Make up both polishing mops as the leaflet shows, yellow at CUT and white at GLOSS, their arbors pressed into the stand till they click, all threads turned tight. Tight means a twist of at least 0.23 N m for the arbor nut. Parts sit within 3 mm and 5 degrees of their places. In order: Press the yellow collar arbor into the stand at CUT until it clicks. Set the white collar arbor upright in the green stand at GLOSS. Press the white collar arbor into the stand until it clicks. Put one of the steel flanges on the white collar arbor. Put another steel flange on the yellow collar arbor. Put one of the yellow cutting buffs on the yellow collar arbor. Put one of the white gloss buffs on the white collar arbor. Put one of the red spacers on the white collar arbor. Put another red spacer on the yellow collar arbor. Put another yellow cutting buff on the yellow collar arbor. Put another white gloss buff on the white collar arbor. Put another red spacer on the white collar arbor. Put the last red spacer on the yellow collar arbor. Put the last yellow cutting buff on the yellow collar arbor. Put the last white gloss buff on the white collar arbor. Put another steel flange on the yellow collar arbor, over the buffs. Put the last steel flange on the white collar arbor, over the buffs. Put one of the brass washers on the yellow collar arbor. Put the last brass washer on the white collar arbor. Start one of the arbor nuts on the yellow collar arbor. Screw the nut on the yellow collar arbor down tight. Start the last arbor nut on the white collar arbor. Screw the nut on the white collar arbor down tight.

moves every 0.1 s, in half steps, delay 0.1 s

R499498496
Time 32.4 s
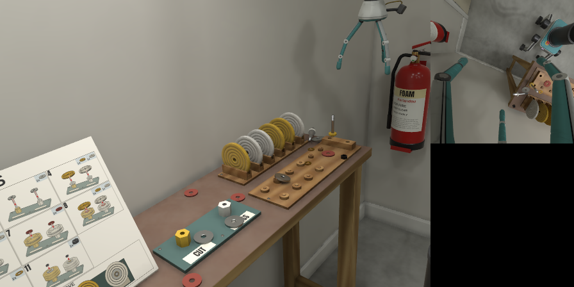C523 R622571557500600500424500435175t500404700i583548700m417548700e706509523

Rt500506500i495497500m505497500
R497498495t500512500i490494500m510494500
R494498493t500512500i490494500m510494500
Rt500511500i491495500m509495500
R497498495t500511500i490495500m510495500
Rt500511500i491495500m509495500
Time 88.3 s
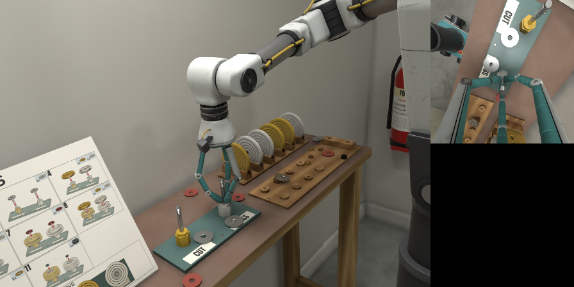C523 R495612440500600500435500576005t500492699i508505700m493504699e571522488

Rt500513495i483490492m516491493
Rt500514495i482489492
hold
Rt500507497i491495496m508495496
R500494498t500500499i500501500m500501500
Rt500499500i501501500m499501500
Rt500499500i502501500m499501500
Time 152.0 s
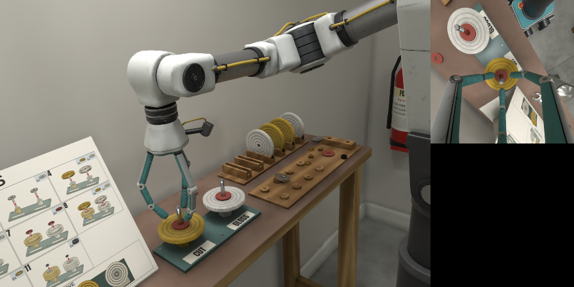C523 R471601415500600500467500406041t500473699i524514699m477514699e549533464

R541442601517514519500t500504500i496498500m503498500
R563458615519516520500t500501500i500499500m500500501
R583472621517516521500t500505499i495497499m506497499
R592482619517516521500t500501500i499499500m501499500
R596488618517516521500t500502500i497499500m503498499
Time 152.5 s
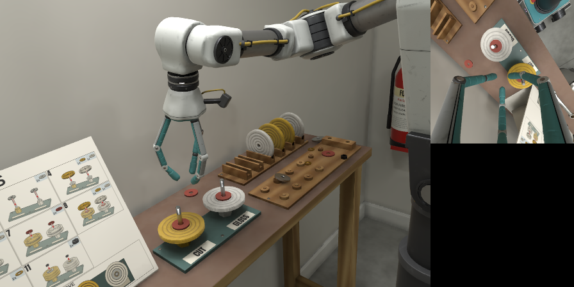C523 R479590434489599510459505409031t500479699i519511699m481511699e561530478

R600494615517514521500t500498501i500501501m499500501
R599496613517514521500i500500501
R601498612515514521500t500499500
R601500610515514521500e660494548
R603502610513514522500
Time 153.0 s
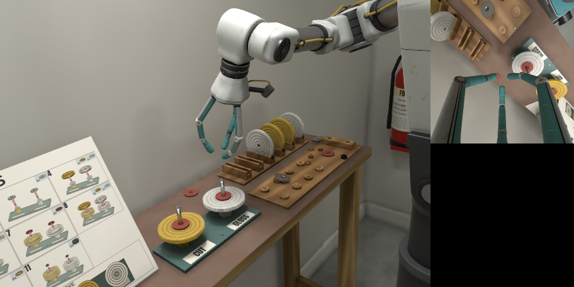C523 R497588458475594523449507414028t500479700i518510700m482510700e589531493

R604504608513512522500
R606506607513512522500
R606510607513512522500
R606512607514512524500
R608516607514512524500
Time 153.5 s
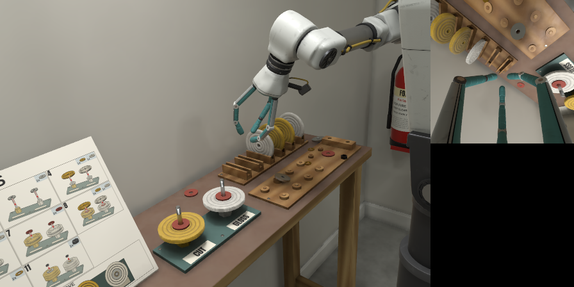C523 R517589481464587533441506420028t500480699i518510700m482510700e624530498

R609520602514512526500
R610528598514514526500e671456451
R604538589514512526500
R572540566510508518500
R536536541507504511500
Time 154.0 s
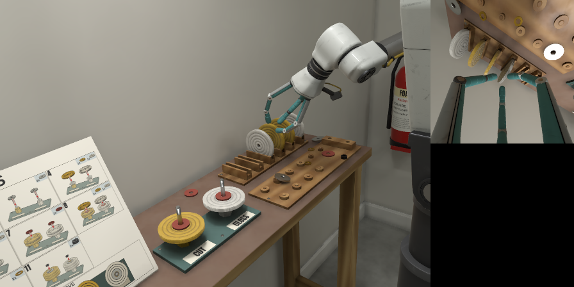C523 R540594505453576545432501426028t500480699i518510700m482510700e663522489

R506522519
hold
hold
hold
R500498498
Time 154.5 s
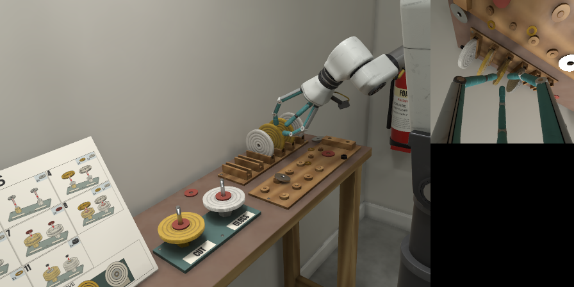C523 R542598509451573547431501427028t500480699i518510700m482510700e664523488

hold
R495504503
R486516509498502502500
R479524517t500501500i497499499m503499499
R477528517t500507498i490494497m510495497
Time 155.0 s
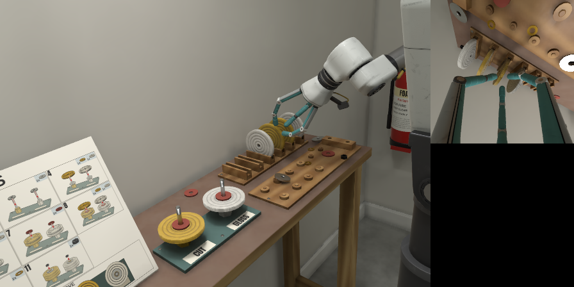C523 R542599510451573547431500427028t500480699i518510700m482510700e664523488

R481522515500500500500t500505500i495497500m505498500
R486518509i497498501m502498501
R491512506t500497501i499499501m501499501
R495508503i496498500m504498500
R496504501i496498500m504498500
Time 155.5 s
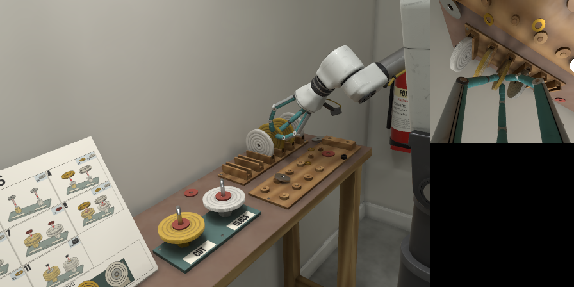C523 R538604513450573547431499428015t500483699i510506699m489506699e660527489

Ri496498500m504498500
Ri496498500m504498500
Ri496497500m504498500
Ri496497500m504498500
Ri499499500m501499500
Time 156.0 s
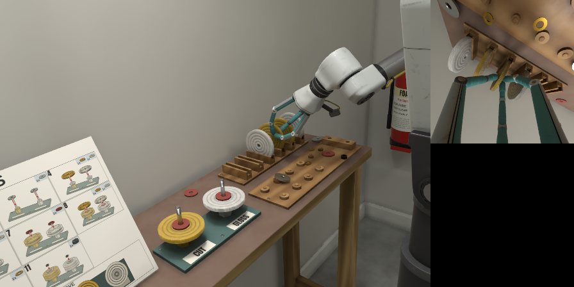C523 R538604513450573547431499428008t500481699i506503700m494504700e660527489

Rt500507498i491495496m508495496
Rt500514495i483490491m516491491
R500496498t500518494i478487488m522488489
R500490498
R500482498
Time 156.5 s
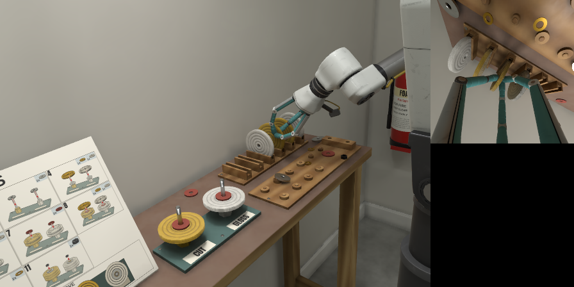C523 R538604513450573547431499428004t500484698i504502699m496502698e660527489

R499466496
R500452498
R494430499502498500500
R486412501504494499500
R465396498514480499500
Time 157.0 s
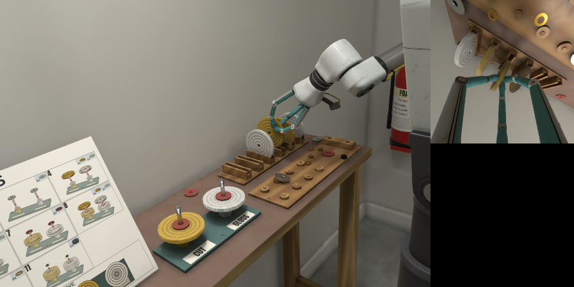C523 R537598514450573547431500428004t500484698i504502699m496502698e661524489

R442388488527462500500e493464514
R423400458539448499500
R411420426547440500500
R410446393549440501500
R413466376551444501500
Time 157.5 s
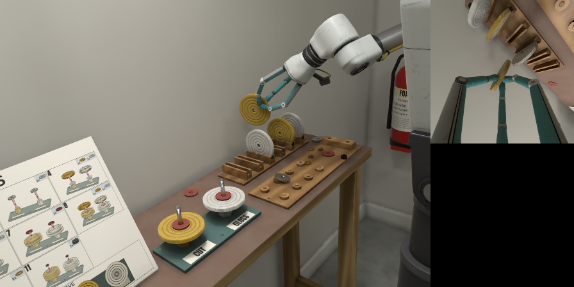C523 R524577507438564545454517413004t500484698i504502699m496502698e656521493

R417478367550450503500
R418486363550454503500e428558506
R419492360548458504500e417560504
R421494360548460504500
R423500359548462505500
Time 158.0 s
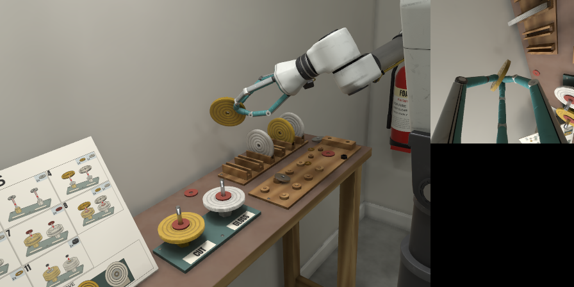C523 R506573481422548541484547413004t500484698i504502699m496502698e639534494

R425502359548464505500
R427506357551466507500e392566477
R427506357553468507500e385560473
R428512354555468508500e383556465
R430516356557470508500e384552459
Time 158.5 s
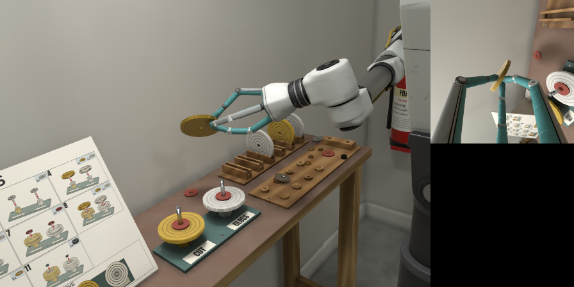C523 R491573454412532535500574433004t500484698i504502699m496502698e616547489

R434526355561470509500e387550452
R441536356566470510500e392546447
R457556362571472513500e405542444
R476578374573474514500e423542441
R504604399565478514500e453542445
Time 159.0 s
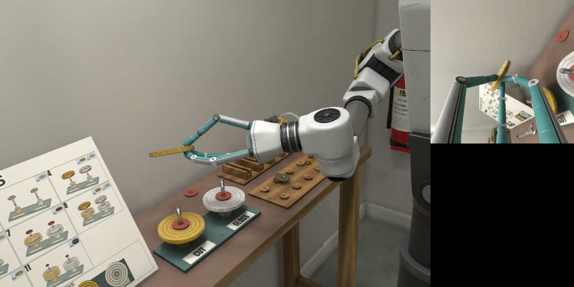C523 R478579425404512527505596471004t500484698i504502699m496502698e594557478

R524618427552484511500e479542451
R527600457532490507500e496532464
R519572477e501522477
R508538490506498501500
hold
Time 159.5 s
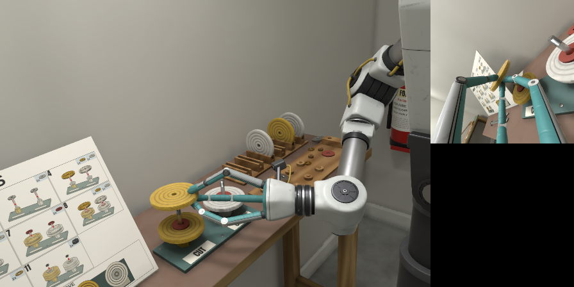C523 R481596413402499520499600500004t500484698i504502699m496502698e591563471

R500504498
hold
hold
R500500500
R498502502
R498506502
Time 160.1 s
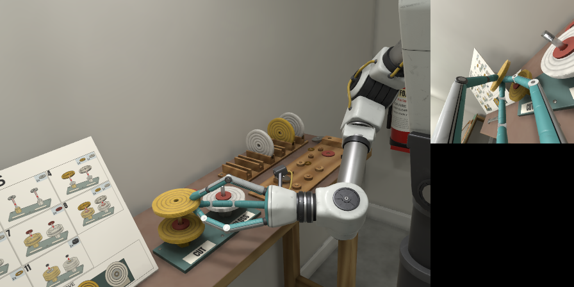C523 R481598413402500520500600500004t500484698i504502699m496502698e591564470

R498508502
R500508500
R502510498
R501510496
R499510496
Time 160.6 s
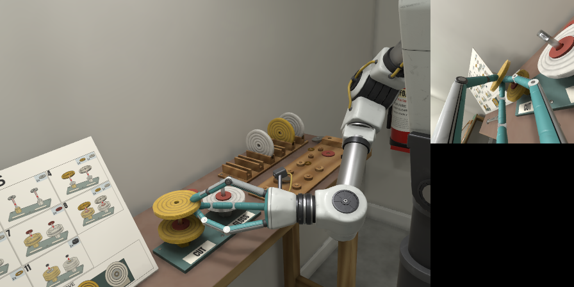C523 R481600414402500520500600500004t500484698i504502699m496502698e592564470

R499508496
hold
hold
R500498498
R500498498
hold
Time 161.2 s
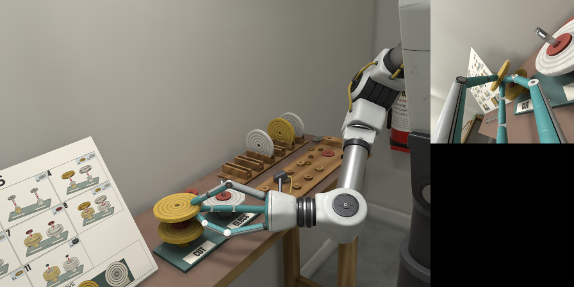C523 R481602414402500520500600500004t500484698i504502699m496502698e592565470

R500508498
R500528498
R499538496t500508497i489494495m510494495e509516484
R499534496t500500501i500500501m500500501e509516486
R499520496t500499500i501500500m499500500
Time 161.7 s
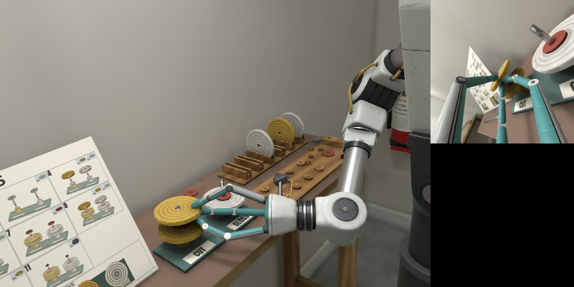C523 R481605414402500520500600500004t500484698i504502699m496502698e592566469

Rt500499500i501501500m499501500
Rt500498499i502501499m499501499
Rt500498500m498501500
Rt500496500i503501500m497502500
Rt500498500m496502500
